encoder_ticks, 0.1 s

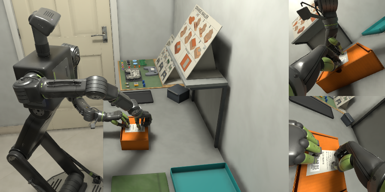R joints 98 -4 -141 76 -32 8 143, 481 105 846, 1 0 -100, 31 95 1, 20, tips 15 29 124, 21 65 125, 4 65 125, -12 65 122, -27 67 109. L joints -11 13 -46 112 -74 -62 78, 398 89 840, 65 14 -74, -73 -16 -67, 0, tips 14 -48 122, 21 -54 126, 4 -51 125, -13 -51 122, -28 -53 110. Torso joints 460. Base. Camera 789 -1190 1850, -18 84 -52, 98 21 -1
3158,1998,445,2907,1689,2141,3674,20,15,29,124,21,65,125,4,65,125,-12,65,122,-27,67,109,1922,2191,1525,3323,1209,1345,2933,0,14,-48,122,21,-54,126,4,-51,125,-13,-51,122,-28,-53,110,460,0,0,2048

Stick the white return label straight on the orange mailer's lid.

3150,1994,440,2900,1688,2146,3674,23,16,29,124,22,67,126,3,67,127,-12,65,122,-27,67,109,1924,2191,1527,3319,1214,1346,2931,0,16,-56,119,21,-42,122,4,-47,123,-13,-51,122,-28,-53,110,459,0,0,2048
